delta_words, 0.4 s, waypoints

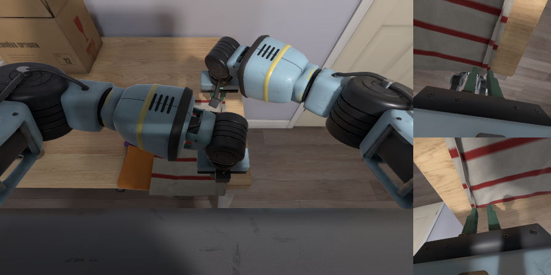R 37 510 477, -2 96 29, -100 -2 -1, 20. L 34 512 201, -1 100 7, 100 1 0, 22. Base. Head 0 58. Camera 1335, 0 85 53, 100 0 0

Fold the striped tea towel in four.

R left 19 down 31 near 13 tipright 2 L left 18 down 32 away 25 tipright 1 B500500500
